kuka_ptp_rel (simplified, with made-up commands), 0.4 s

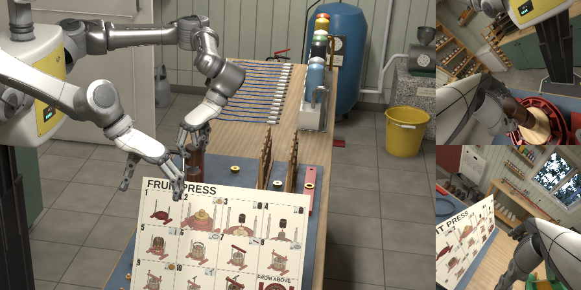R joints -6 134 -4 129 84 -29 57, 536 -426 362, 0 0 -100, 100 0 0, 104, tips 9 -10 133, 25 112 135, 7 113 135, -11 113 131. L joints 83 42 -69 101 123 -72 -61, 539 0 244, 0 1 -100, 67 74 1, 40, tips 14 -22 134, 26 -79 135, 6 -78 135, -11 -47 60. Torso joints 835. Base. Camera 898 -1660 1110, -15 88 -45, 98 18 2

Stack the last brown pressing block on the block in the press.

R: PTP_REL {A1 0.27, A2 0.01, A3 -0.12, A4 -0.07, A5 0.45, A6 -0.06, A7 -0.40}
L: PTP_REL {A1 0.01, A2 -0.29, A3 -0.71, A4 0.26, A5 -0.27, A6 0.84, A7 0.09}
L: GRIP(25.0)
L: SET_thumb({thumb_x 0.0, thumb_y 3.0, thumb_z 0.8})
L: SET_index({index_x -0.1, index_y -1.7, index_z 0.6})
L: SET_middle({middle_x 0.1, middle_y -1.0, middle_z 1.0})
SET_torso({t1 -1.2})
